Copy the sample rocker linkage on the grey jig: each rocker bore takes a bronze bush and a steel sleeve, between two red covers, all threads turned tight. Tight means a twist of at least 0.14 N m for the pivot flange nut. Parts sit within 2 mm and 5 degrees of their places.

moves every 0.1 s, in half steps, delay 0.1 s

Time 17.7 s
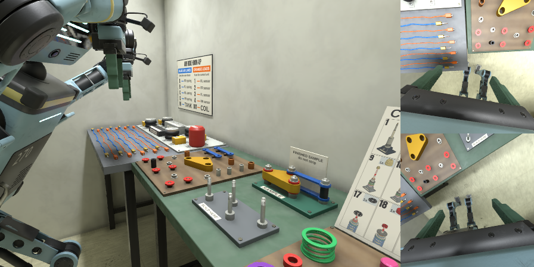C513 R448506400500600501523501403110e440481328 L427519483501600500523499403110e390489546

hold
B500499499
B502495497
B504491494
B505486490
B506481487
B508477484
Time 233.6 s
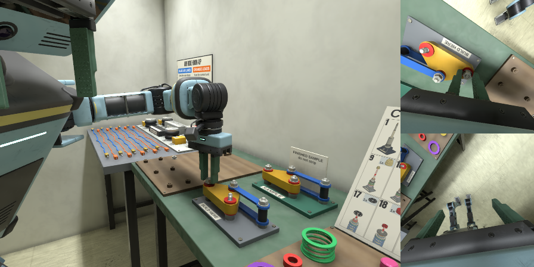C513 R466506306500600500492501400110e436481240 L504566398501600500420501560024e464520464

L500500500500382500500
L500502500500382500500e500498500
L500500500500382500500
L500500500500382500500
L500500500500382502500e500496500
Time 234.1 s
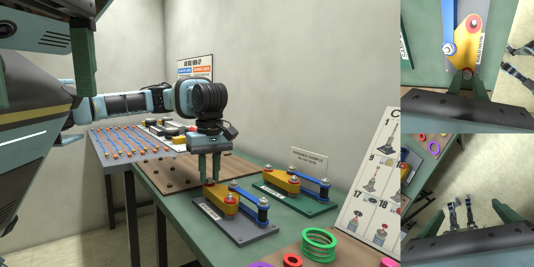C513 R466506306500600500492501400110e436481240 L505566398501600500411501455024e464518464

L500500500500382500500
L500498500500382500500e498490502
L500500500500382500500
L500500500500382500500
L500502500500380500500e498496504
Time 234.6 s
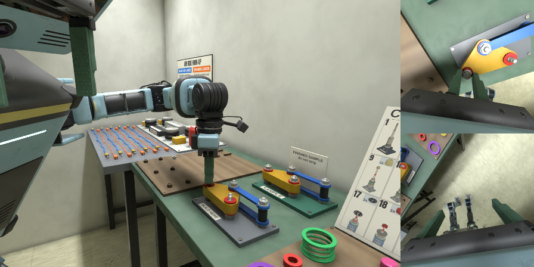C513 R466506306501600500492501400110e436481240 L504566398500600500501500400024e464517464

L500500500500382500500
L500498500500382500500
L500498500500382500500e498492502
L500500500500398500492
L500500500500480500500
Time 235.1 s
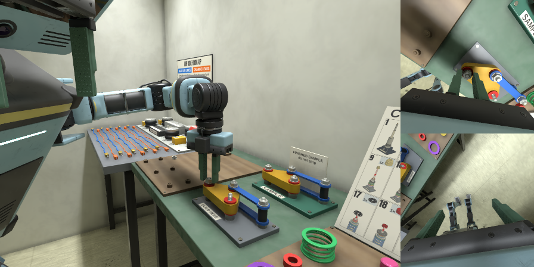C513 R466506306501600500492501400110e436481240 L505566398500600499590499456024e464516464

L500502500500570500500
L500502500500610500493e500506502
L500502500500616500500
L500502500500618500493e500502500
L500502500500618500500
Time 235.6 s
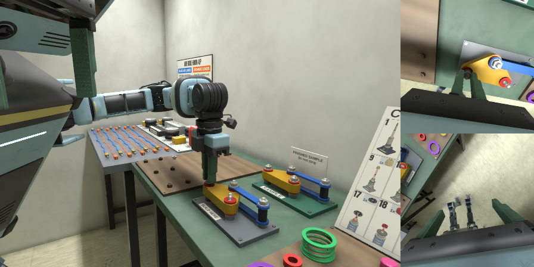C513 R466506306500600501492501400110e436481240 L505566398500600500540499408017e464517464

L500502500500618500500
L500502500500618500500e500504500
L500502500500616500500
L500502500500618500500
L500502500500618500500e500504502
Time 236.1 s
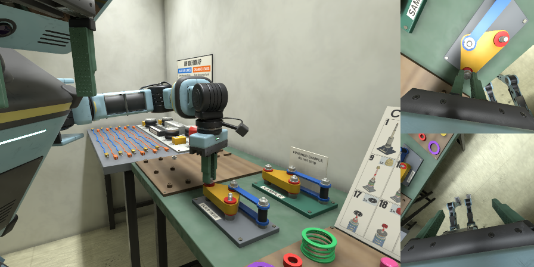C513 R466506306501600500492501400110e436481240 L505566398501600500436500423016e464518464

L500502500500620500500
L500502500500618500500e500500500
L500502500500618500500
L500502500500618500500
L500502500500618500500e500502500
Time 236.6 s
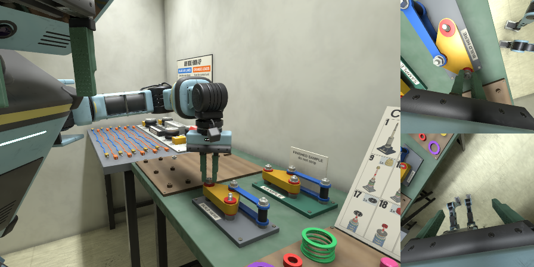C513 R466506306501600500492501400110e436481240 L505566398501600500403501524016e464519464

L500502500500618500500
L500502500500618500500
L500502500500618500500e500500500
L500502500500618500500
L500502500500618500500
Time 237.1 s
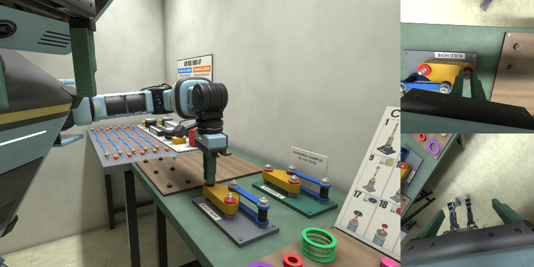C513 R466506306500600500492501400110e436481240 L505566398501600500479501598016e464519464

L500502500500618500500
L500502500500618500500e500498500
L500502500500608500500
L500502500500568500500
L500502500500524500500
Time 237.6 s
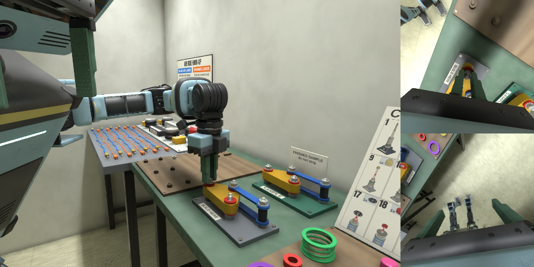C513 R466506306500600501492501400110e436481240 L505566398501600500573500568016e464520464

L500502500500504500500
hold
L500502500500492500510
L500502500500450500508
L500500500500406500500
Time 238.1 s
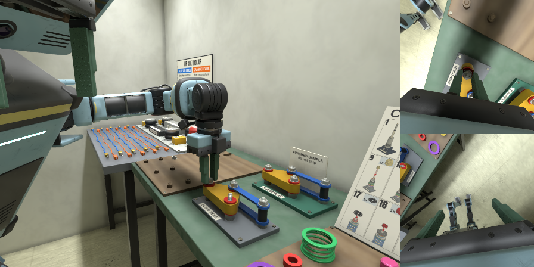C513 R466506306500600501492501400110e436481240 L505567398501600500572500570026e464520464

L500498500500386500500e500494500
L500500500500382500500
L500500500500382500500
L500500500500384500500e500496500
L500500500500382500500
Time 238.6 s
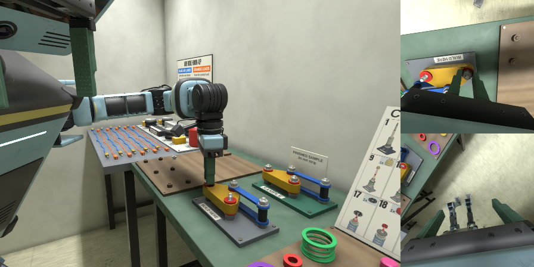C513 R466506306500600501492501400110e436481240 L505567398501600499474501596024e464520464

L500498500500382500500e500492498
L500500500500382500500
L500500500500382500500
L500502500500382500500e500494500
L500500500500382500500
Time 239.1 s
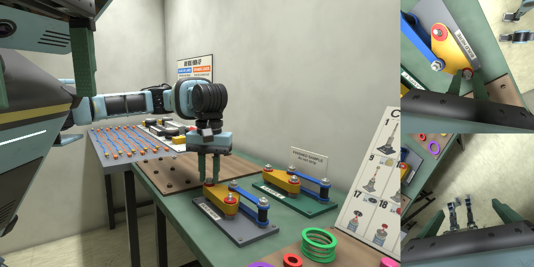C513 R466506306500600500492501400110e436481240 L504567398501600499402501519024e464520464

L500498500500382500500
L500500500500382502500
L500500500500382502500e500496500
L500500500500382500500
L500500500500382500500e498490502
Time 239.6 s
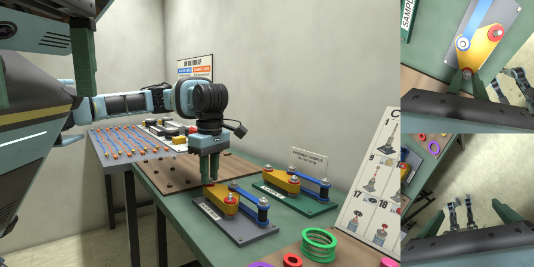C513 R466506306500600500492501400110e436481240 L505567398500600499440500420024e464519464

L500500500500382500500
L500500500500382500500
L500502500500382500500
L500500500500382500500e498490502
L500498500500382500500
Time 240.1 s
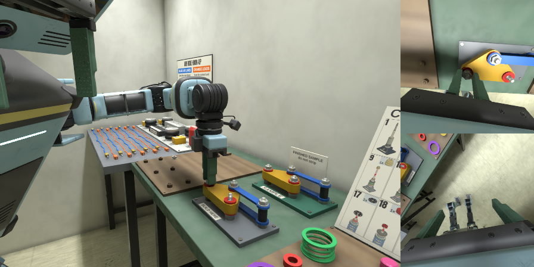C513 R466506306500600500492501400110e436481240 L505567398500600499545499411024e464518464

L500498500500382500500
L500502500500398500492
L500502502500482500500
L500500502500570500500e500498500
L500500500500610500493
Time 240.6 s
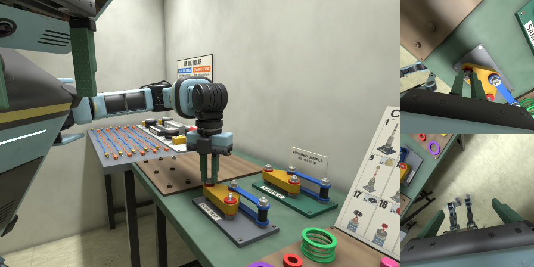C513 R466506306500600501492501400110e436481240 L505567398501600499588499452017e464517464

L500500500500618500500
L500500500500618500493e500500500
L500500500500618500500
L500500500500618500500
L500500500500618500500e500506502
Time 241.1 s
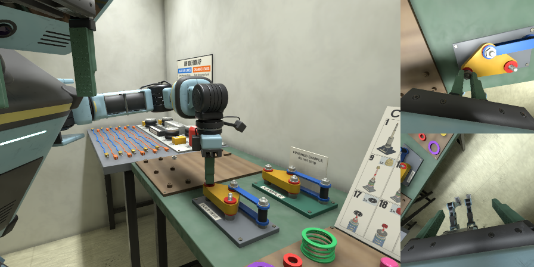C513 R466506306501600501492501400110e436481240 L505567398500600499497499400016e464517464

L500500500500618500500
L500500500500618500500e500500500
L500500500500618500500
L500500500500618500500
L500500500500620500500e500502500
